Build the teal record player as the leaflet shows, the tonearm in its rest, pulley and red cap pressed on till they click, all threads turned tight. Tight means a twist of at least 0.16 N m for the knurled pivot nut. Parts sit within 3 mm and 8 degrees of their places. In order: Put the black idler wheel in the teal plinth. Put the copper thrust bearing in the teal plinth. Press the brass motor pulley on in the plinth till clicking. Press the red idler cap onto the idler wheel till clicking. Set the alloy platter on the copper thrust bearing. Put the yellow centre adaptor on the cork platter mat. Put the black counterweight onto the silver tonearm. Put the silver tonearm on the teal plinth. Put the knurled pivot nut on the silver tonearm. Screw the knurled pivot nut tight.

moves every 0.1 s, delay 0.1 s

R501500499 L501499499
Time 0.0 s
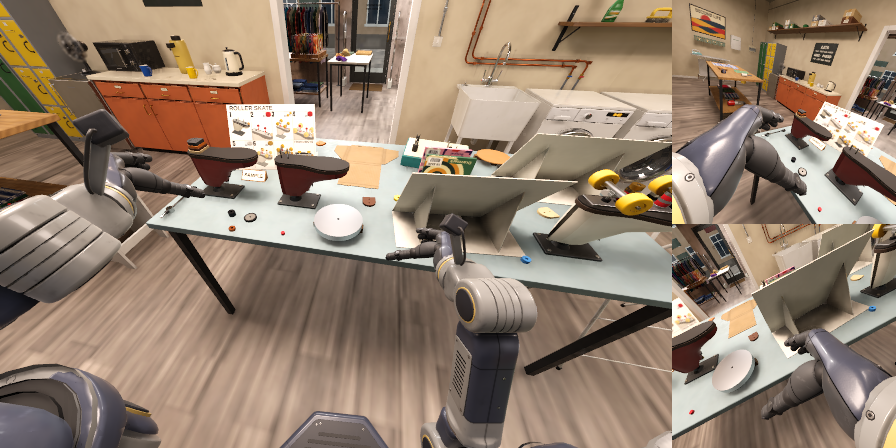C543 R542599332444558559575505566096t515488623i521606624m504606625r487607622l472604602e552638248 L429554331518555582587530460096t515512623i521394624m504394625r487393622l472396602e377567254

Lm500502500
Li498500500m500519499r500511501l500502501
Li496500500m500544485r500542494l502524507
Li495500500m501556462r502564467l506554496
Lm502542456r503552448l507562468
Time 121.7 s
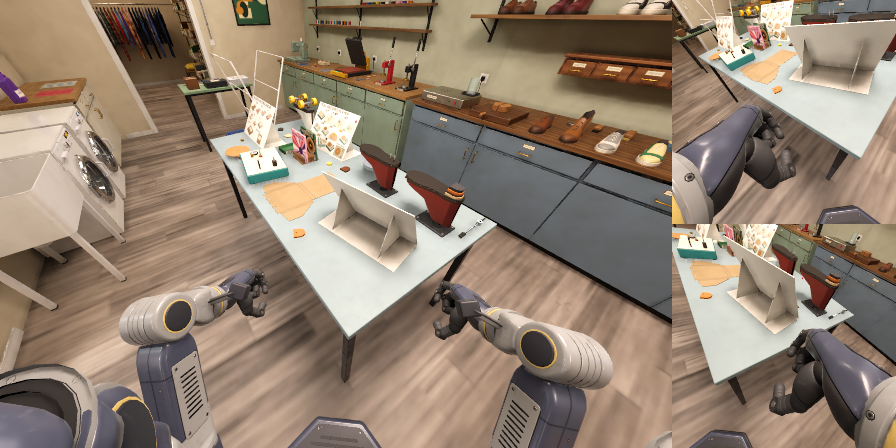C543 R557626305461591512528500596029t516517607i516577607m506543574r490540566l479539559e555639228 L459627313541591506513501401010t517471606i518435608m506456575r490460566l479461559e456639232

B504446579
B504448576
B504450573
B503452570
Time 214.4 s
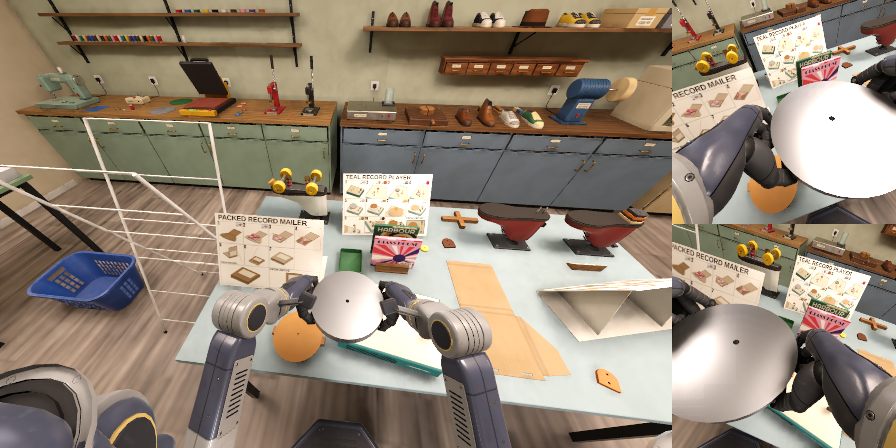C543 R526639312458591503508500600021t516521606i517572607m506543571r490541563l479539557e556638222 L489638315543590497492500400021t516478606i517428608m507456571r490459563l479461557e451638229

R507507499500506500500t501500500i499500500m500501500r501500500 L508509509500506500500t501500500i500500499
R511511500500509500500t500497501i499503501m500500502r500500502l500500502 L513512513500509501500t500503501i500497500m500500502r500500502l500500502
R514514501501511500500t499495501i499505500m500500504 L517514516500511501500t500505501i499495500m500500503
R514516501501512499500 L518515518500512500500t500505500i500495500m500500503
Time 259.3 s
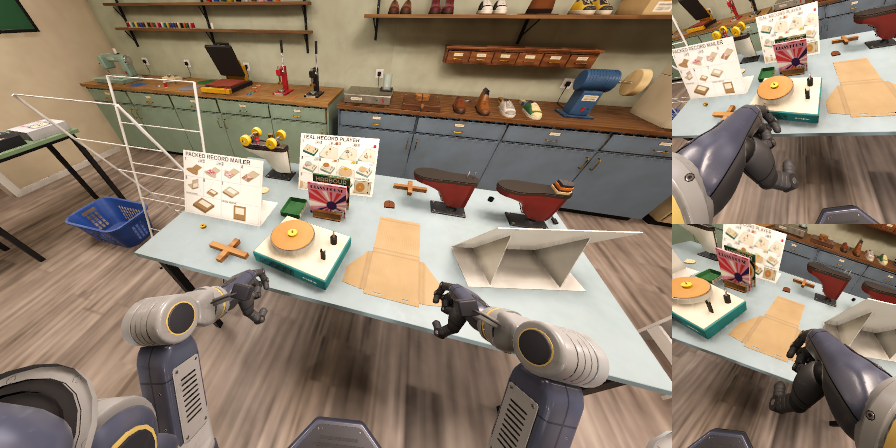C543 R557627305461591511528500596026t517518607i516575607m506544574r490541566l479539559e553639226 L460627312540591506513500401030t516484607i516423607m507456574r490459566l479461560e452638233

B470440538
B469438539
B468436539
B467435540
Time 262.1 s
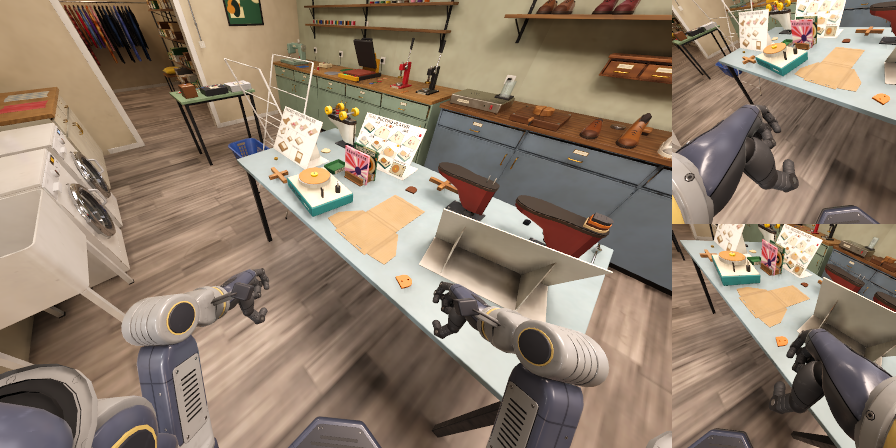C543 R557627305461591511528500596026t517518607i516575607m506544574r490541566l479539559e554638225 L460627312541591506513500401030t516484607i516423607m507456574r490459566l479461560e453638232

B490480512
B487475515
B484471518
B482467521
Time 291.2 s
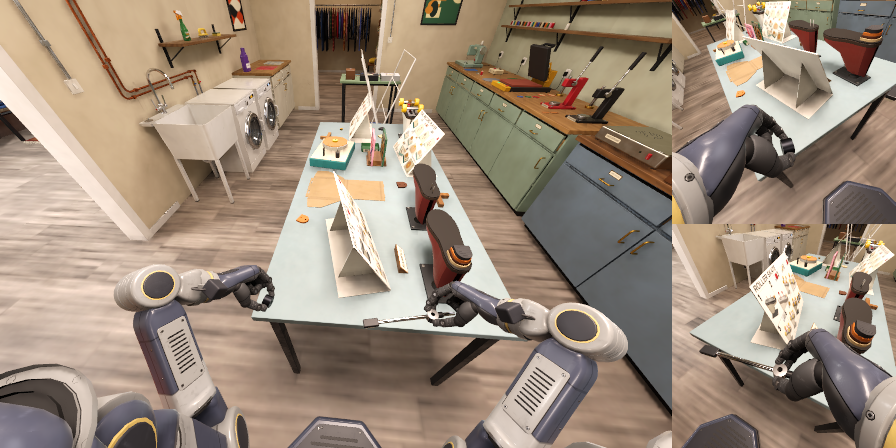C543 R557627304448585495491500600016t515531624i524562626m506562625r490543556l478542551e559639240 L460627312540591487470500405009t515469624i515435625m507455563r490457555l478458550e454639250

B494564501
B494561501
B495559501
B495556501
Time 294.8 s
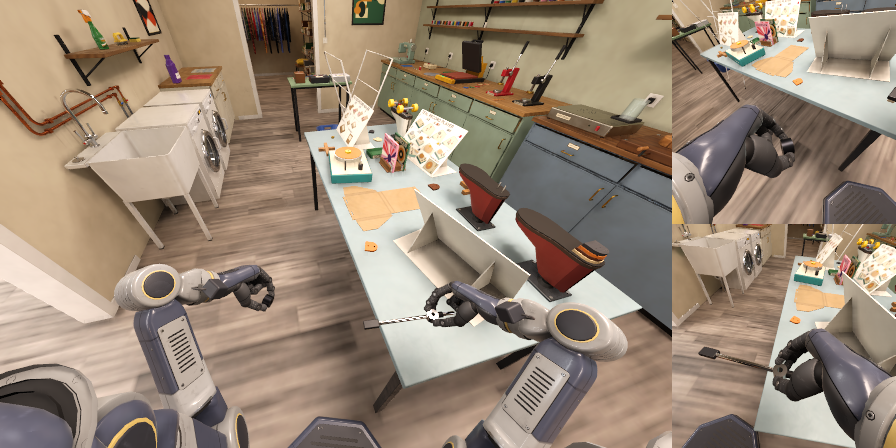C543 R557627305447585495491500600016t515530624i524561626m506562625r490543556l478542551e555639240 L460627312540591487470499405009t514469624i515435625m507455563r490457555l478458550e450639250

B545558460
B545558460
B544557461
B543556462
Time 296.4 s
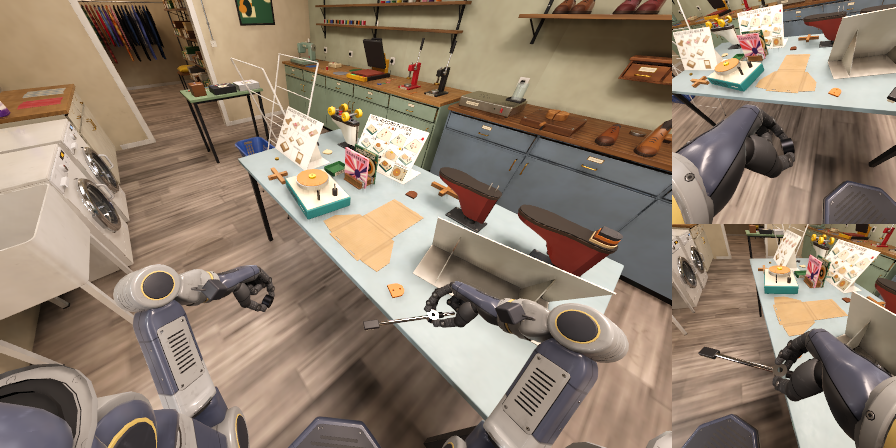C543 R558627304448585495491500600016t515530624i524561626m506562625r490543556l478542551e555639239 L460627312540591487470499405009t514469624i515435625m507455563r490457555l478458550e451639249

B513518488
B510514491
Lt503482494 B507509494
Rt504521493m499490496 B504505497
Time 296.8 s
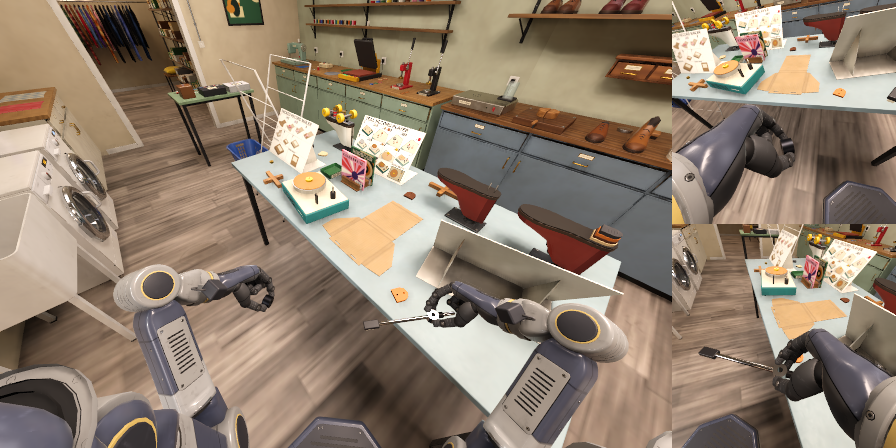C543 R558627304448585495491500600016t515530624i524561626m506562625r490543556l478542551e556639239 L460627312540591487470499405009t514469624i515435625m507455563r490457555l478458550e451638248

B502503498
B503504497
B506508494
B510514491
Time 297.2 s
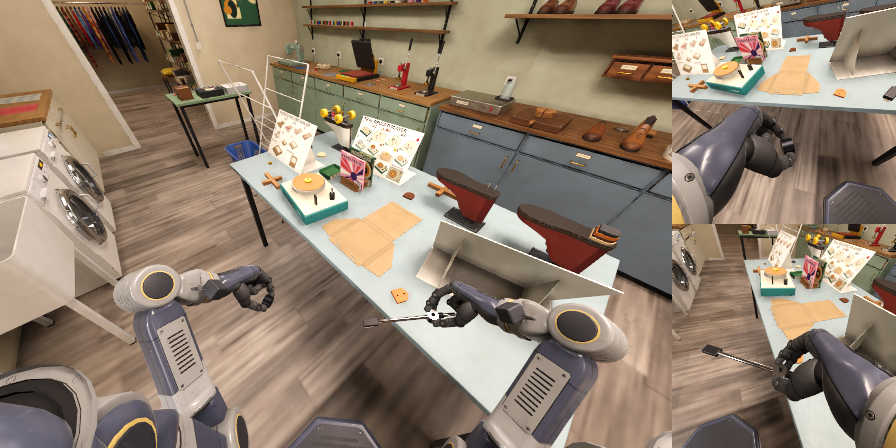C543 R557627304447585495491500600016t516530624i524561626m505561625r490543556l478542551e554639240 L459627312540591487470500405009t515469624i515435625m507455563r490457555l478458550e450639250

B513519488
B516523486
B519527483
B522531480
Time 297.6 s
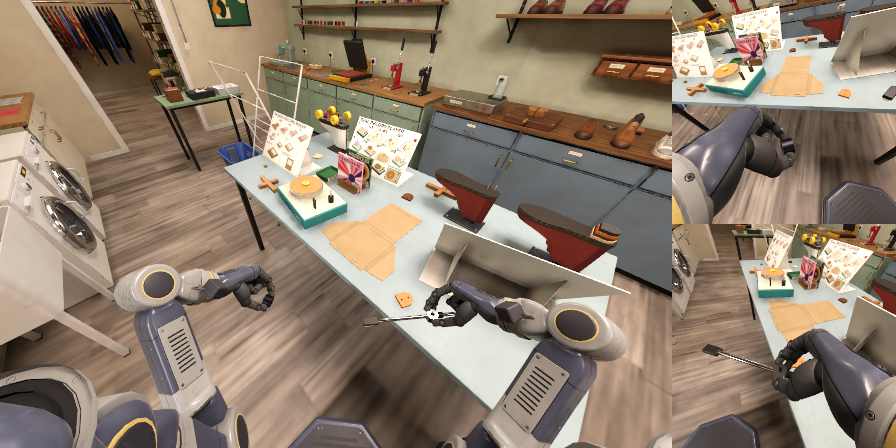C543 R557627305447585495491500600016t516530624i524561626m505561625r490543556l478542551e555639240 L459627312540591487470499405009t515469624i515435625m507455563r490457555l478458550e450639250

B525534477
B528537475
Rt502521493i497485494 B531541473
B533545471
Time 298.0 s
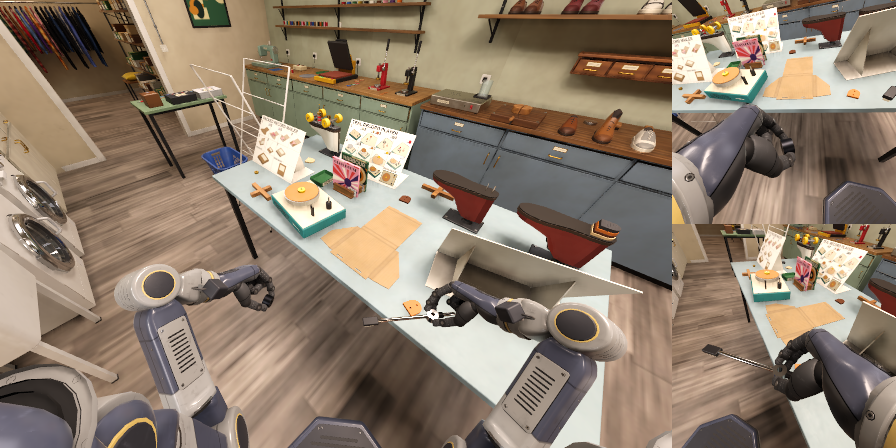C543 R557627305447585495491500600016t516530624i524561626m505561625r490543556l478542551e554639240 L459627312540591487470500405009t515469624i515435625m507455563r490457555l478458550e450639250

B535547469
B537549467
B539552466
B540554465
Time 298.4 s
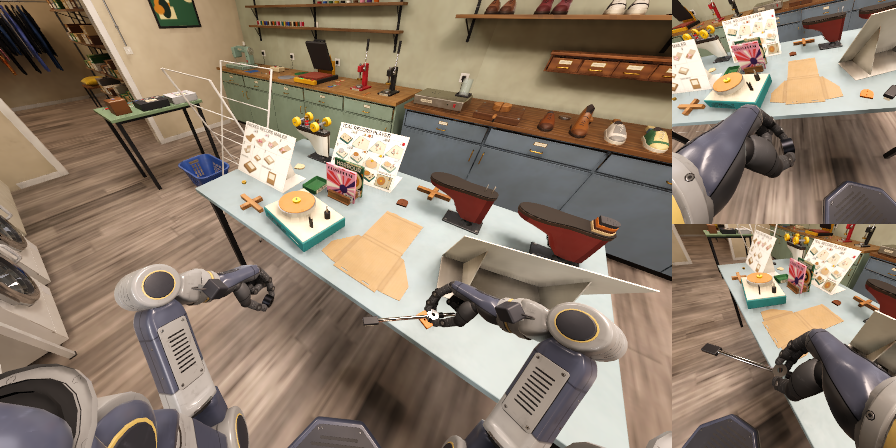C543 R557627305447585495491500600016t515530624i523561626m505561625r490543556l478542551e555639240 L459627312540591487470500405009t515469624i515435625m507455563r490457555l478458550e450639250

B541555463
B543557462
B544558462
B544558462
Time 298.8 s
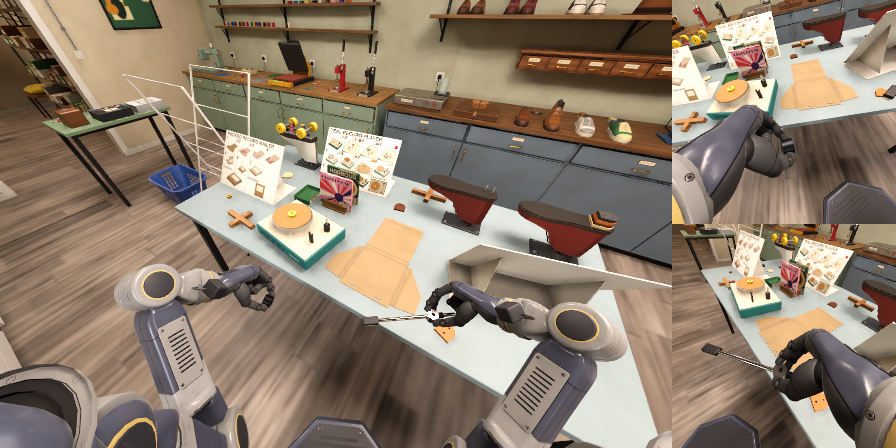C543 R557627305447585495491500600016t515530624i523561626m505561625r490543556l478542551e555639240 L460627312540591487470500405009t515469624i515435625m507455563r490457555l478458550e450639250

Rt501522493i498486495m501492496 B544558461
B544559461
B543558461
B543557462
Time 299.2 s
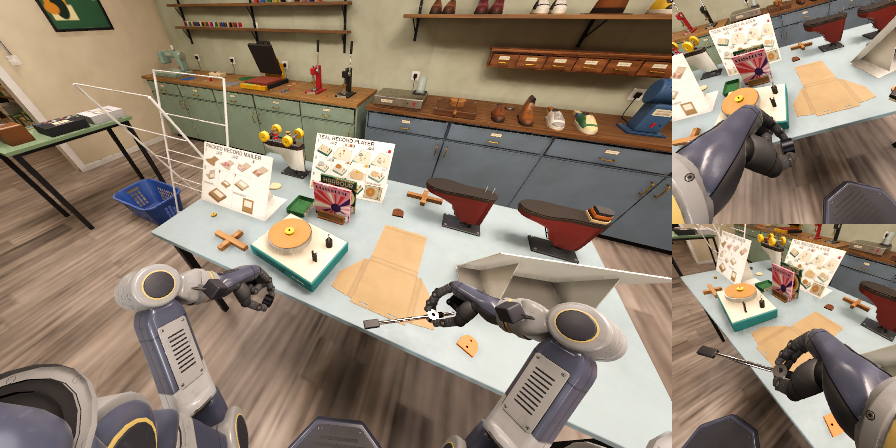C543 R557627304448585495491500600016t513530624i524560626m507562625r490543556l478542551e555639240 L460627312540591487470499405009t515469624i515435625m507455563r490457555l478458550e450639250

Lt501482494 B543556463
B541555464
Rt505522493 B539553465
B538551466
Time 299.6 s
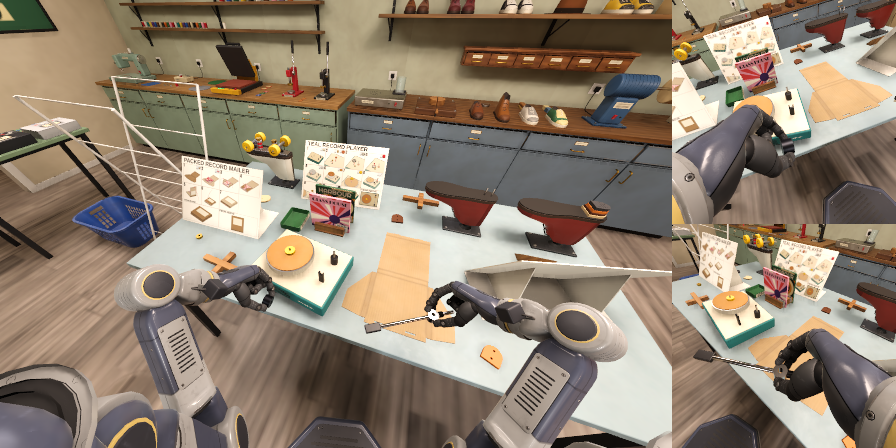C543 R557627304448585495491500600016t513530624i524560625m507562625r490543556l478542551e558639238 L460627312540591487470499405009t514469624i515435625m507455563r490457555l478458550e453639246

B537549468
B535547469
B532543471
B529540474
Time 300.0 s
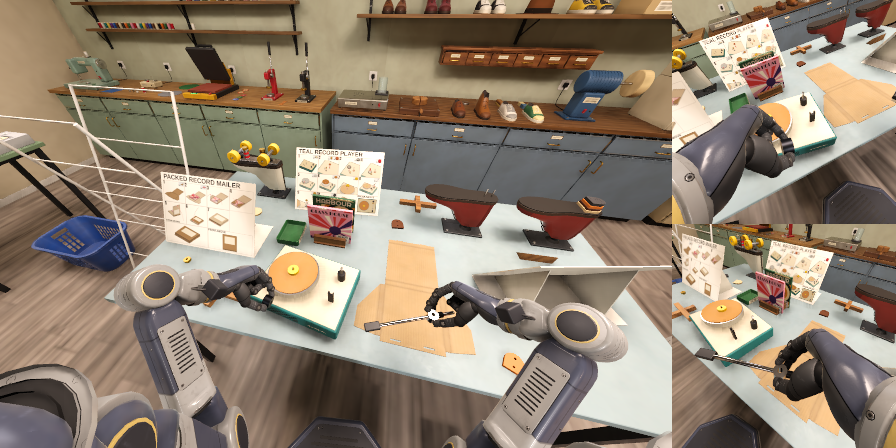C543 R557627304448585495491500600016t514530624i524560626m507562625r490543556l478542551e557639238 L460627312540591487470499405009t514469624i515435625m507455563r490457555l478458550e452639247

B527537476
B524533478
B521529481
B518525484
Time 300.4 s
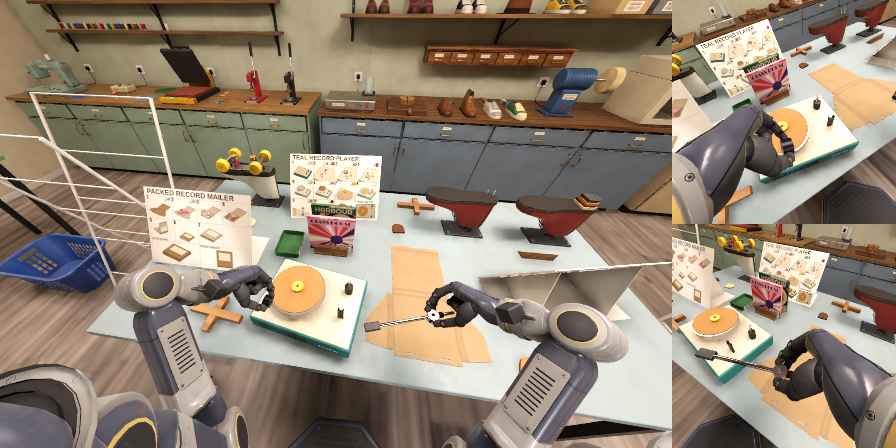C543 R558627304448585495491500600016t514530624i524560626m507562625r490543556l478542551e557639238 L460627312540591487470499405009t514469624i515435625m507455563r490457555l478458550e452639247

B515521486
B512517489
B509513492
Rt505522493 B506508495
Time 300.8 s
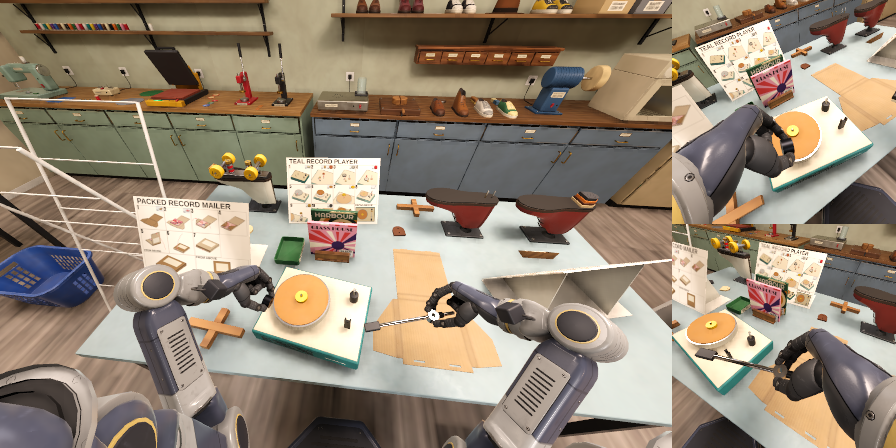C543 R557627304448585495491500600016t514530624i524560626m507562625r490543556l478542551e555639239 L460627312540591487470499405009t514469624i515435625m507455563r490457555l478458550e451639249

hold
hold
hold
R496501502500496500500
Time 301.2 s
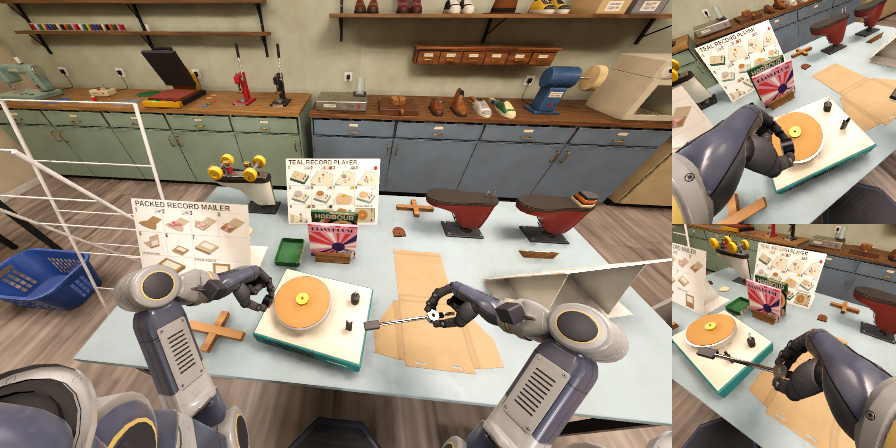C543 R557627304448585495491500600016t515530624i524560626m507562624r490543556l478542551e555639239 L459627312540591487470499405009t514469624i515435625m507455563r490457555l478458550e450639249

R489502508500492500500
R484503513500487501500
R481504515500484501500
R480505515500483501500
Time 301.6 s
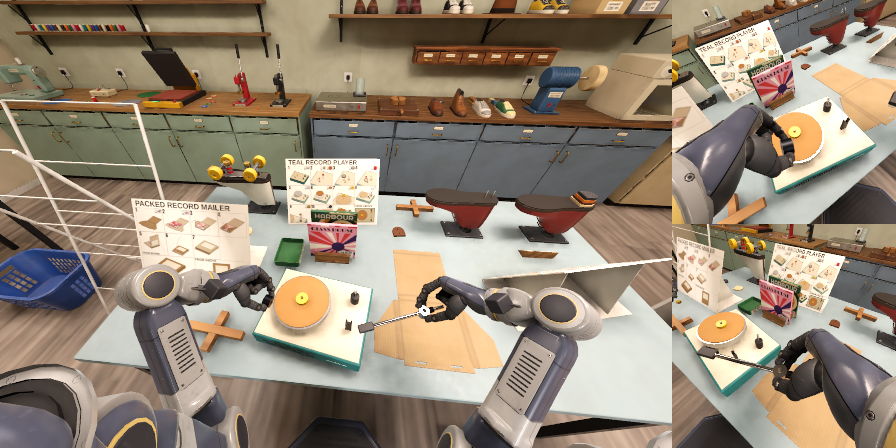C543 R551629309449585485473500596016t515530624i524560626m507562624r490543556l478542551e556638245 L460627312540591487470499405009t514469624i515435625m507455563r490457555l478458550e450639249

R479505515500483501500
R479504516500483501500
R479504516500483501500
R479505516500483501500
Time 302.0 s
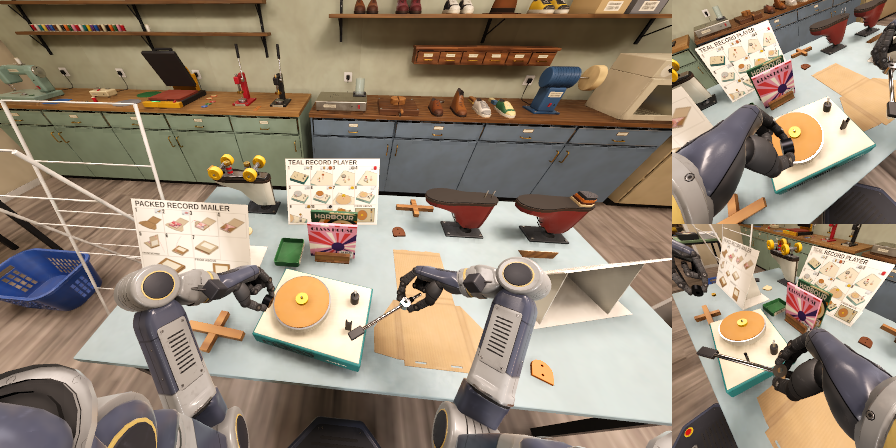C543 R542631316453584471448500586016t515530624i524560626m507562624r490543556l478542551e557636254 L459627312540591487470500405009t514469624i515435625m507455563r490457555l478458550e450639249

R478505516500483501500
R478505515501483501500
R479504515501483500500
R479504515500483500500
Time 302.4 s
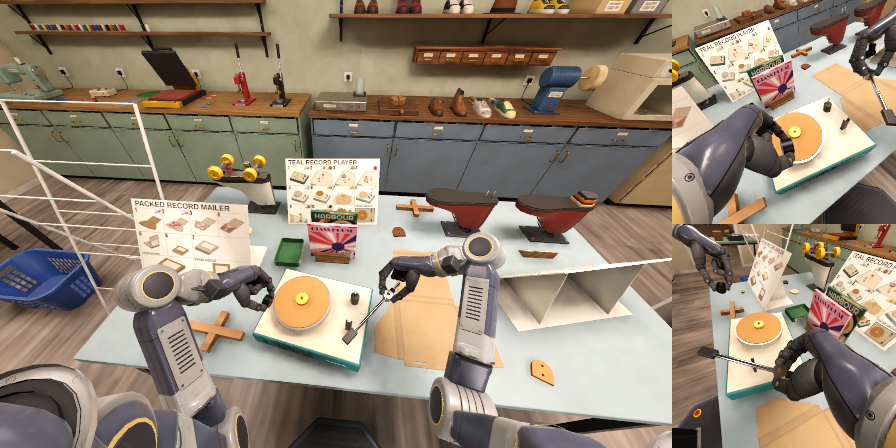C543 R533633322462583460428500569016t515530624i524560626m507562624r490543556l478542551e558632264 L459627312540591487470499405009t514469624i515435625m507455563r490457555l478458550e450639249

R478505516500482501500
R478505516500482501500e505486525
R478504515500483501500t505523493
R479505515500484501500
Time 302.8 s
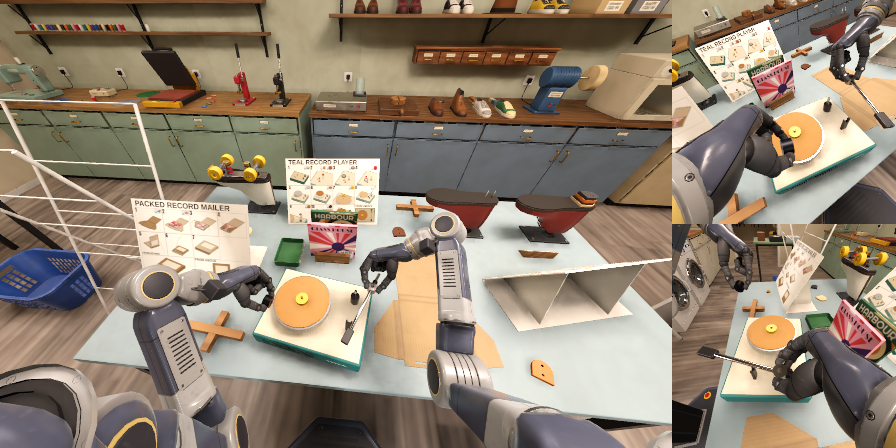C543 R523636329474583450411500547016t515530624i524560626m507562624r490543556l478542551e559626275 L460627312540591487470499405009t514469624i515435625m507455563r490457555l478458550e450639249

R479506514501484501500
R484511511501487501500
R490517507500492501500
R496520502500497500500
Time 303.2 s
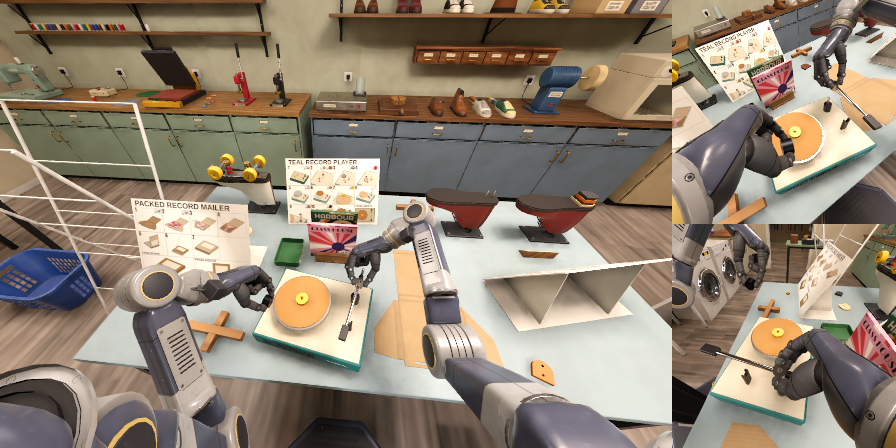C543 R517640334482582446404498529016t516530625i524561626m507562624r490543556l478542551e557620283 L460627312540591487470499405009t514469624i515435625m507455563r490457555l478458550e450638249

R499518499501499500500
R500511499
R501503499
hold
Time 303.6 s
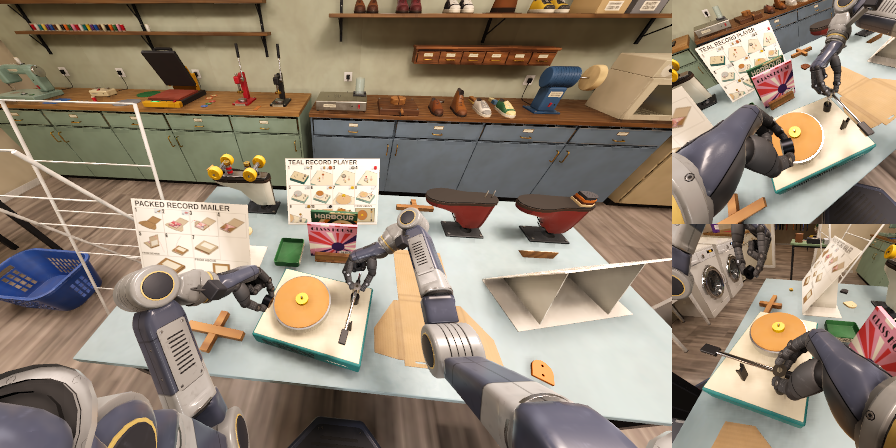C543 R516646335483583446404498527016t516530625i524561626m507561624r490543556l478542551e556620283 L459627312540591487470499405009t514469624i515435625m507455563r490457555l478458550e450639249

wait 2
R500501499
R499502500499499500500t503523492m499492497 Lt503483495
R499502500499498499500
R499501500500498499500
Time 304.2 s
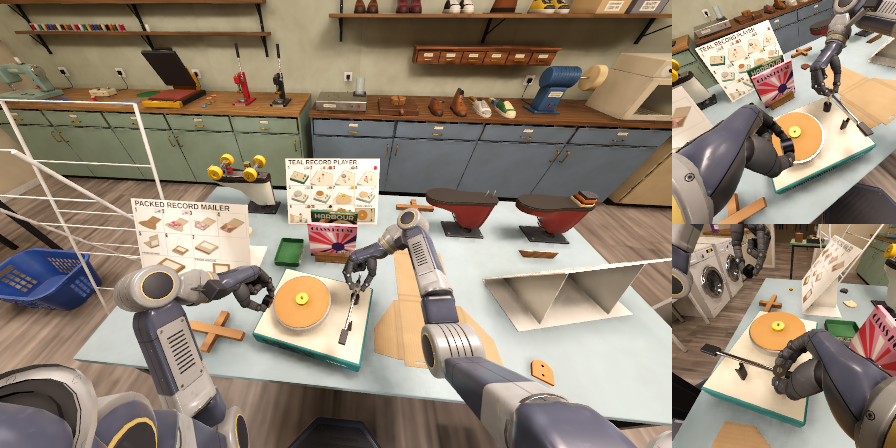C543 R516647335484582446404498527016t516530625i524561626m507561624r490543556l478542551e556620284 L459627312540591487470499405009t514469624i515435625m507455563r490457555l478458550e450639249

R499502500500498500500
R500503500
R500503499499499500500
R500504499
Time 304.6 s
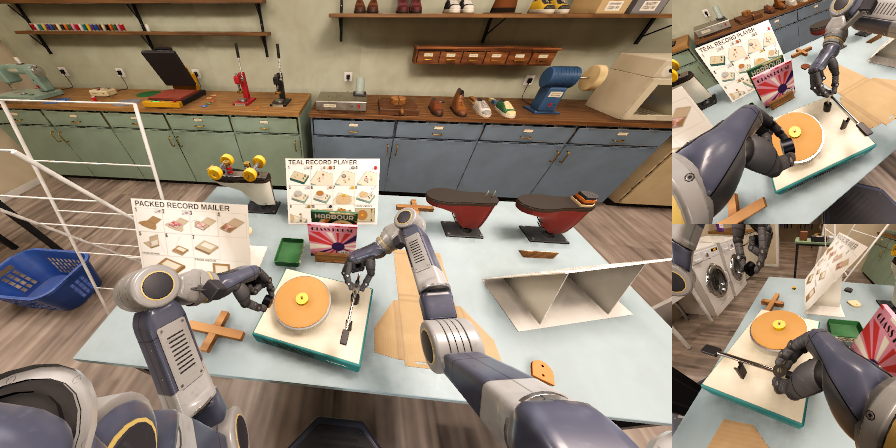C543 R516649335486582445403499524016t515530625i524561626m506561625r490543556l478542551e556618285 L460627312540591487470499405009t515469624i515435625m507455563r490457555l478458550e450639249

R500504499
R501505499
R501505499
R500504498
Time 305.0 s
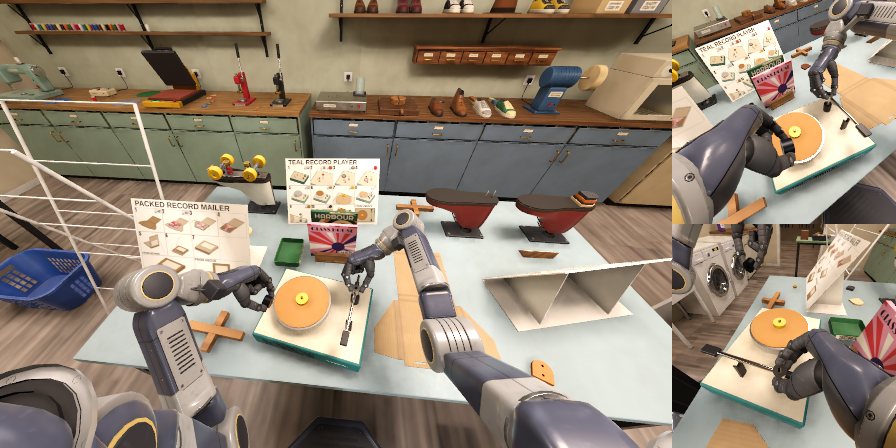C543 R516651335486582444403500524016t515530625i524561626m506561625r490543556l478542551e556618285 L460627312540591487470499405009t515469624i515435625m507455563r490457555l478458550e450639249

R500502498
hold
hold
Lt501482494
R500501499
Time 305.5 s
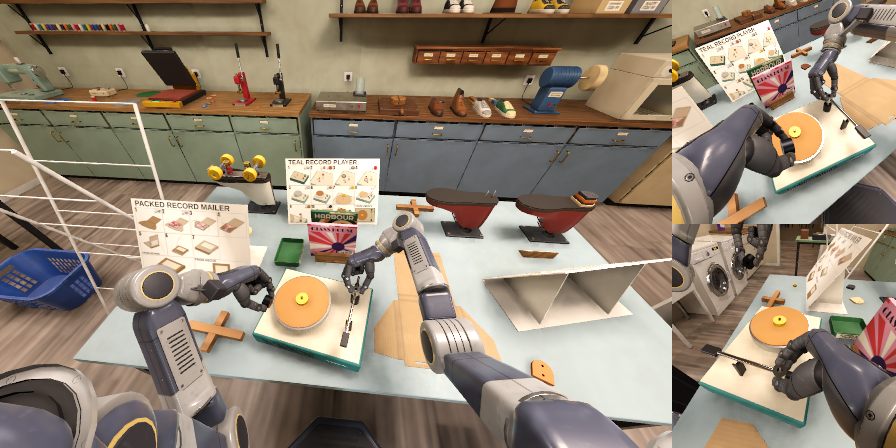C543 R516652335486582444403500524016t515530625i524561626m506561625r490543556l478542551e556619285 L460627312540591487470499405009t515469624i515435625m507455563r490457555l478458550e450639249

R500503499
R500504499
R501504499
R501504499
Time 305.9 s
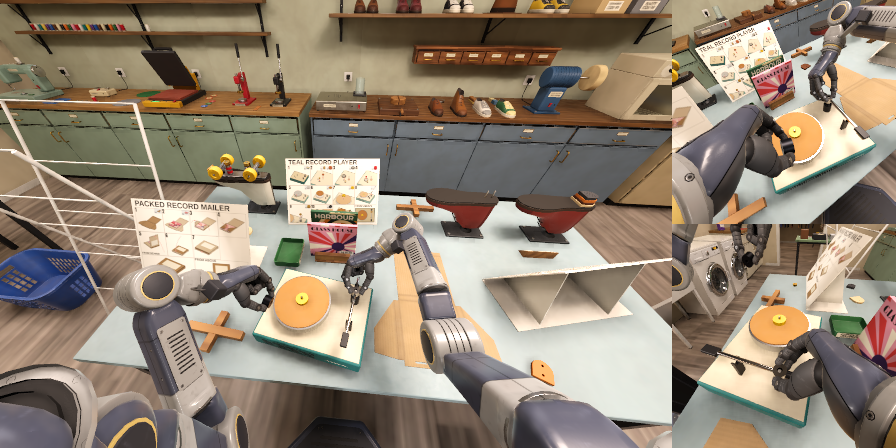C543 R516654335486582444403500524016t515530625i524561626m506561625r490543556l478542551e556619285 L460627312540591487470499405009t515469624i515435625m507455563r490457555l478458550e450639249

R500504499
R500504498
R500504498t502523492
R501504499
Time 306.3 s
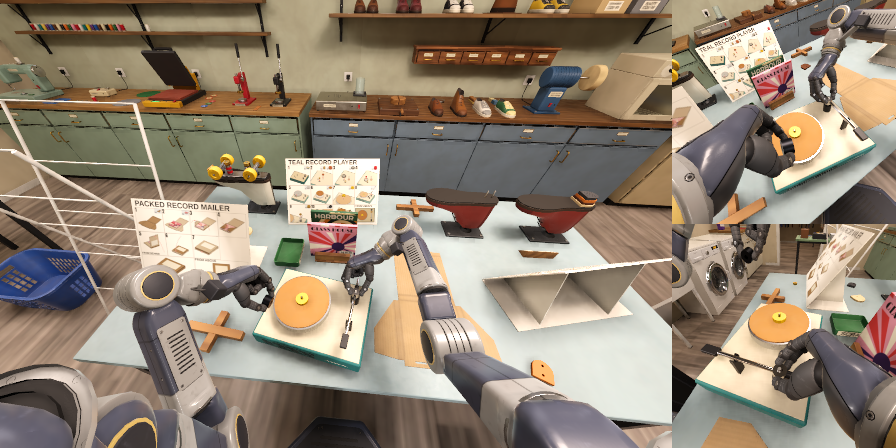C543 R516655335486582444403500524016t515530625i524561626m506561625r490543556l478542551e556619285 L459627312540591487470499405009t515469624i515435625m507455563r490457555l478458550e450639249

R501503499
hold
R500501499
hold
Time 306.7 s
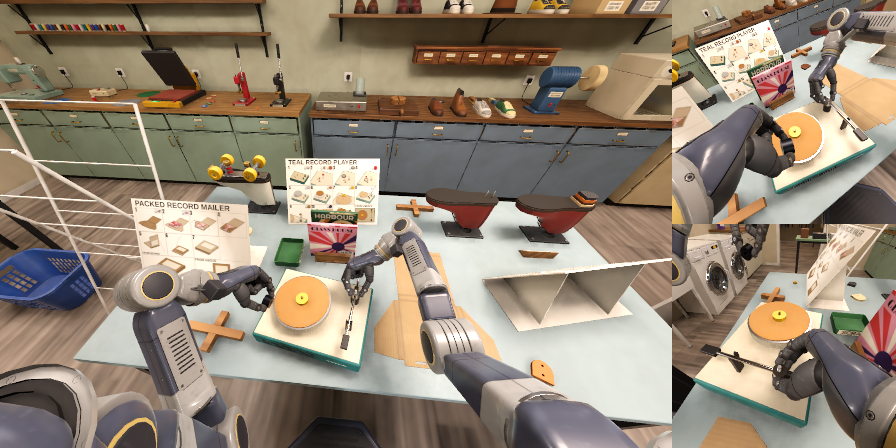C543 R516657336486582444403499524016t515530625i524561626m506561625r490543556l478542551e556619285 L460627312540591487470500405009t515469624i515435625m507455563r490457555l478458550e450639249

hold
R500499499
hold
hold
hold
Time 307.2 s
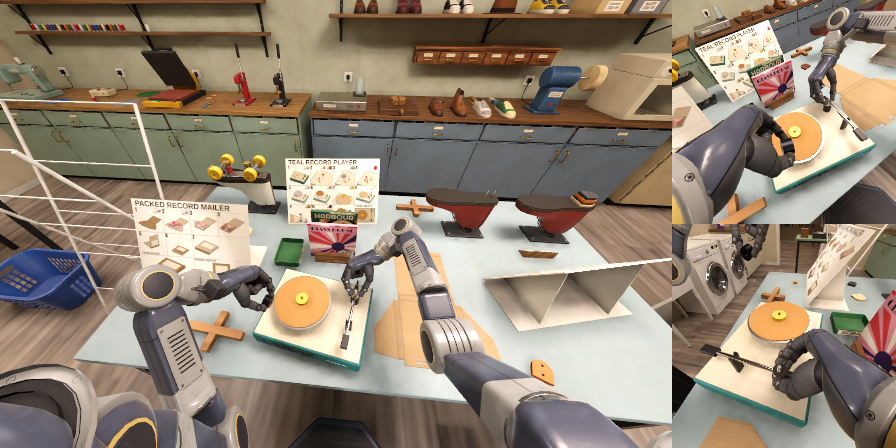C543 R516657336486582444403500524016t515530625i524561626m506561625r490543556l478542551e556619285 L460627312540591487470499405009t515469624i515435625m507455563r490457555l478458550e450639249

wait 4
Rt502516495i498490496m500495498
Rt501505499i499497499m500498500
Rt500499500i500501500m500501500
Rt500498500i500502500m500502500
Rt500497500i500503500m500504500
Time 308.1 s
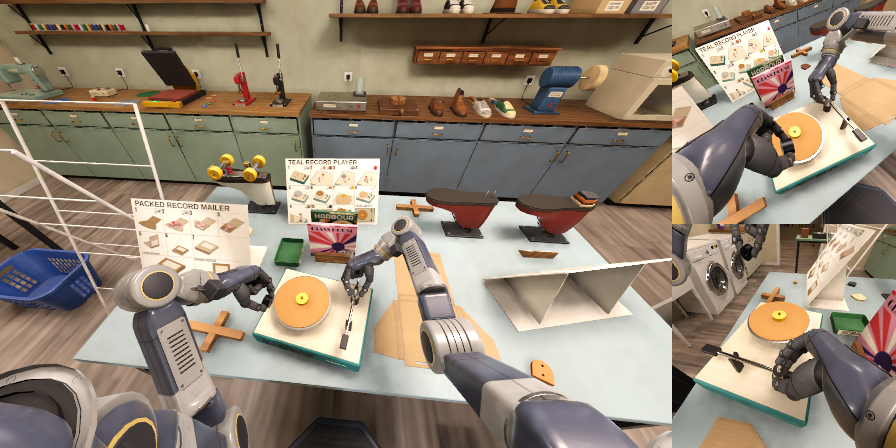C543 R516657335486582444403500524019t515529625i524562626m506562625r490543556l478542551e556619285 L459627312540591487470499405009t515469624i515435625m507455563r490457555l478458550e450639249

Rt500496500i500505500m500505500
Rt500493499i500509499m500508500r500500503l500500503
Rr500498506l501498505
Rt500497500i500504500r500499504l501497505
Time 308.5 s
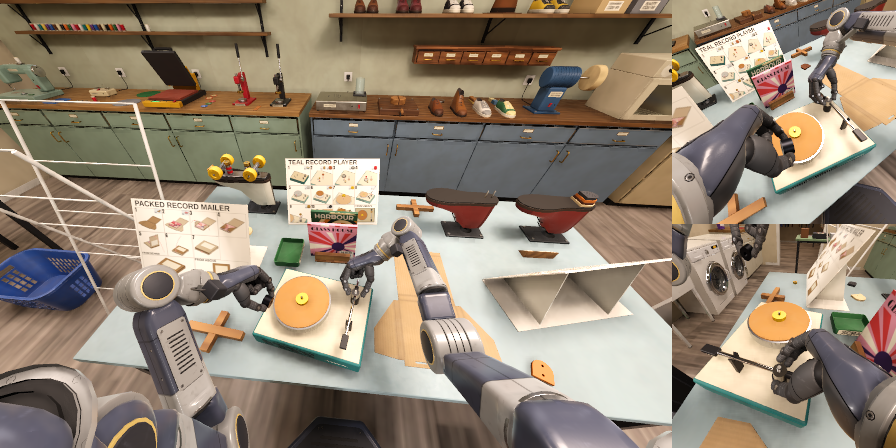C543 R516657335486582444403500524033t515522624i524571625m506570625r490542559l478541553e556619285 L460627312540591487470499405009t515469624i515435625m507455563r490457555l478458550e450639249

Rr500498506l501498504
R500497499r500498503l500500502
R500489499r500498503l500500502
R501480498500501500500t500499500i500501500m500502501r500500502l500500502
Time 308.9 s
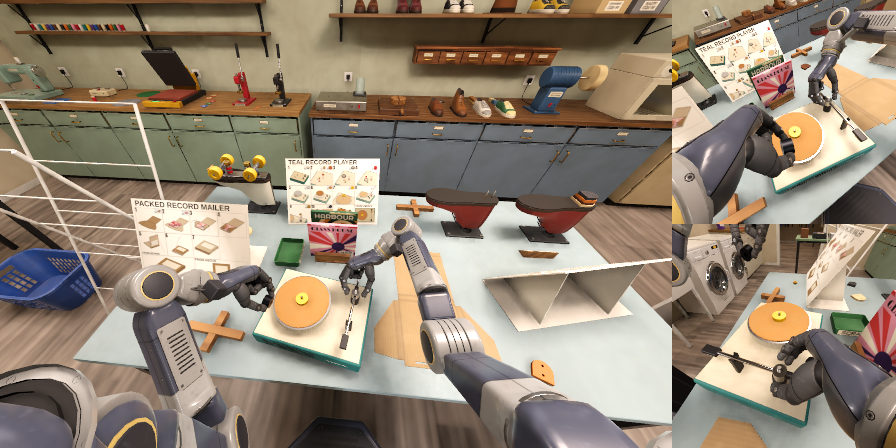C543 R516655335486582444403500524035t515521625i524572626m506572625r490540564l478540557e556618285 L460627312540591487470499405009t515469624i515435625m507455563r490457555l478458550e450639249

R502471497500502500500
R505468495500504500500
R511476492501510499500i500501500
R516486488501516498500
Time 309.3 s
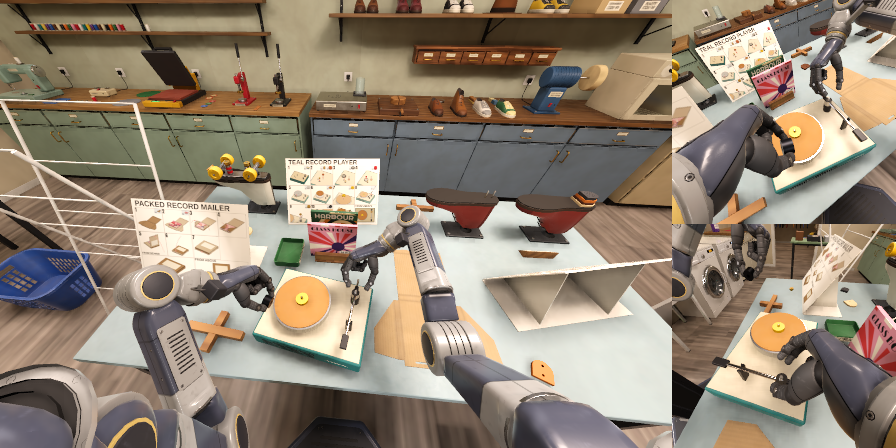C543 R517644334483582446404500529037t515520625i524573626m506573626r490540566l478539559e556619284 L460627312540591487470499405009t515469624i515435625m507455563r490457555l478458550e450639249

R518492486501518498500
R518493485501518498500
R518493486500518498500
R517493486500518498500
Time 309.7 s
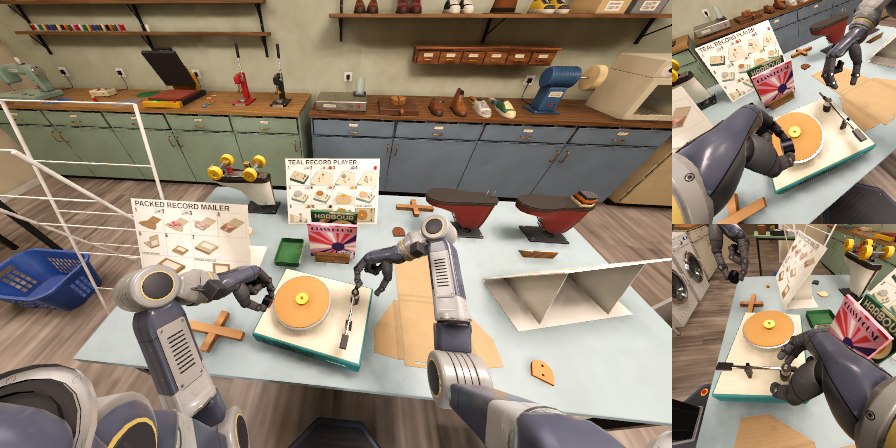C543 R524640329472584453416502554038t515520625i524573626m506573626r490540566l478539559e558628273 L459627312540591487470499405009t515469624i515435625m507455563r490457555l478458550e450639249

R517494486501518498500
R517494486501518498500
R517493485501518498500
R517493485501518498500
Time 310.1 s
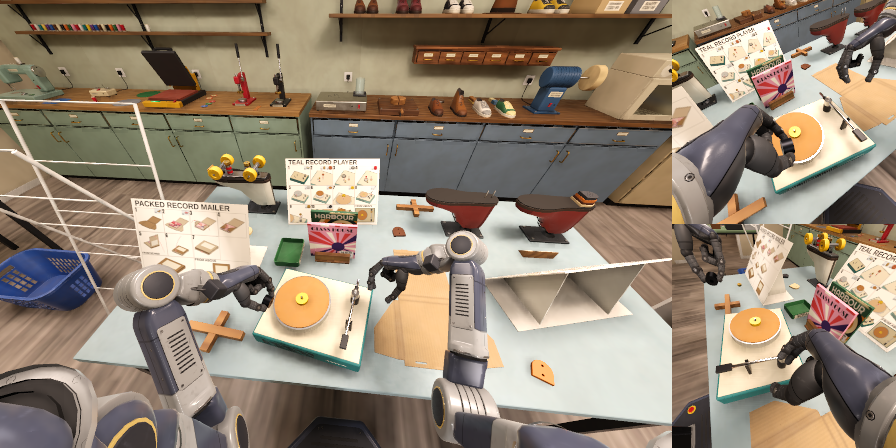C543 R533637323462586466437503578038t515520625i524573626m506573626r490540566l478539559e559634259 L459627312540591487470499405009t515469624i515435625m507455563r490457555l478458550e450639249

R517493486501518498500
R517493486501518498500
R516493485501517498500
R517493485500517497500
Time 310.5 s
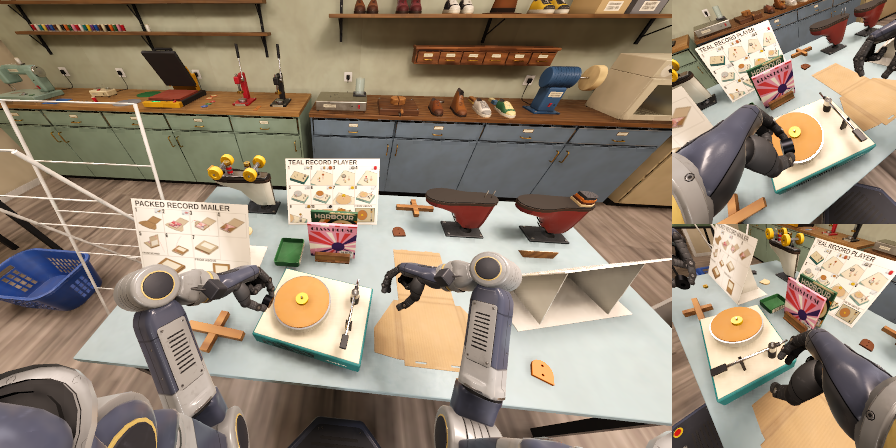C543 R540634318457588479461503592038t515520625i524573626m506573626r490540566l478539559e557637249 L459627312540591487470499405009t515469624i515435625m507455563r490457555l478458550e450639249

R517494485500518497500
R516494486501518498500
R516493486501518498500
R516493485501518498500
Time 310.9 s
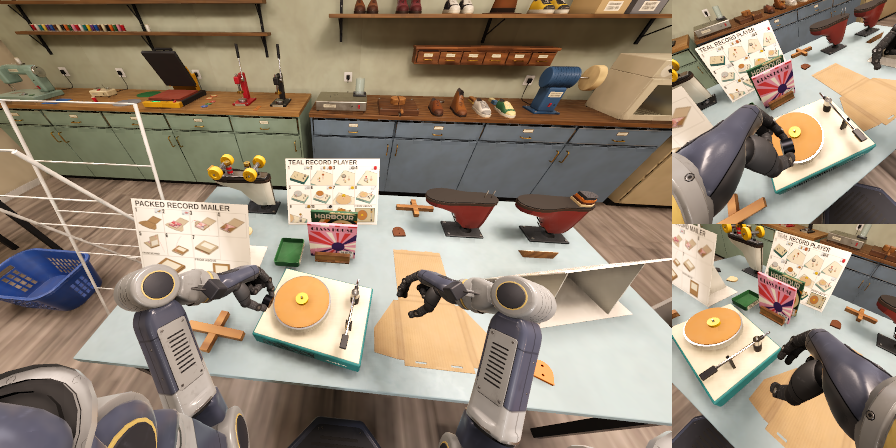C543 R547631313456589492488503599038t515520625i524573626m506573626r490540566l478539559e555639239 L459627312540591487470499405009t515469624i515435625m507455563r490457555l478458550e450639250

R516494485501518498500
R516494486501518498500
R515493486501517498500
R514493487501516498500
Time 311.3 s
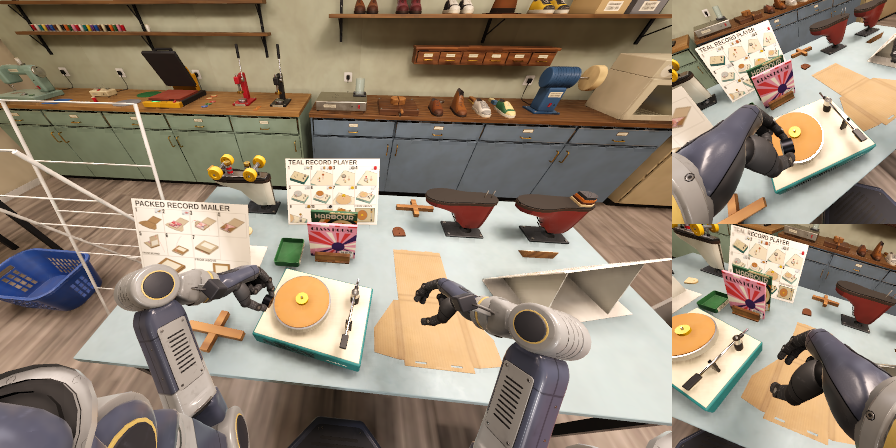C543 R554629308457590504512501599038t515520625i524573626m506573626r490540566l478539559e554639232 L459627312540591487470499405009t515469624i515435625m507455563r490457555l478458550e450639250

R511495490501512498500
R507497493500508498500
R503499496500504499500
hold
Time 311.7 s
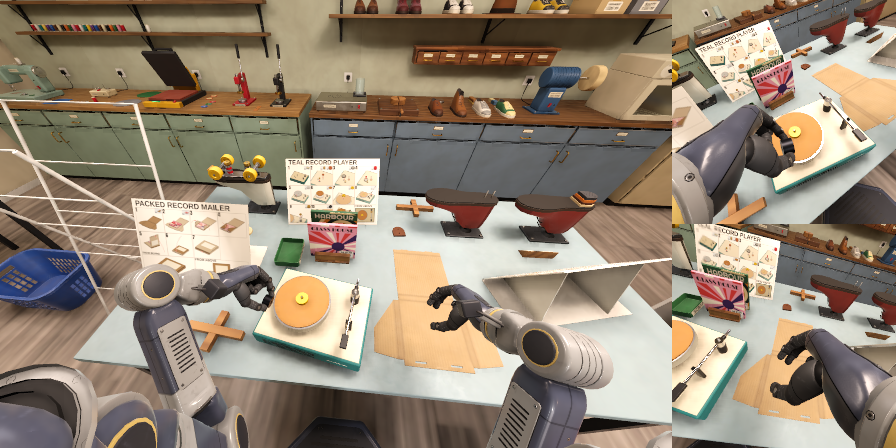C543 R558627305461591512529500596038t515520625i524573626m506573626r490540566l478539559e552638226 L460627312540591487470499405009t515469624i515435625m507455563r490457555l478458550e450639250

hold
hold
B500502500
B498508500
B496516500
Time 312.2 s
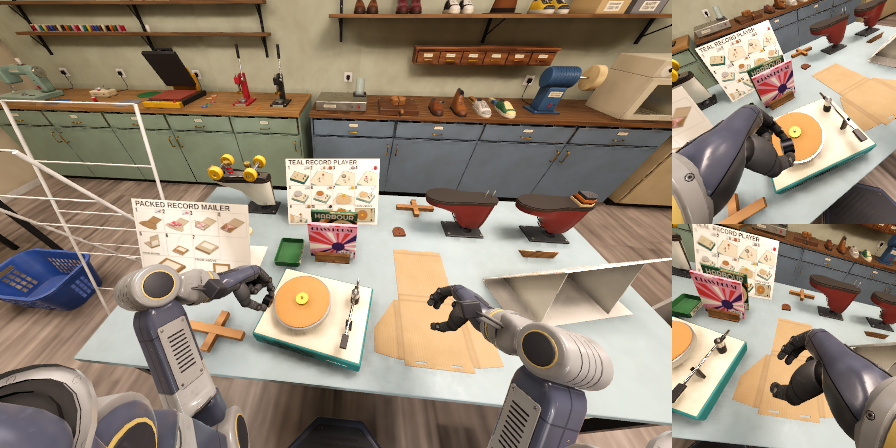C543 R558628305461591512529500596038t515520625i524573626m506573626r490540566l478539559e551638225 L459627312540591487470499405009t515469624i515435625m507455563r490457555l478458550e449639249

B495524500
B494532500
B492539500
B491546500
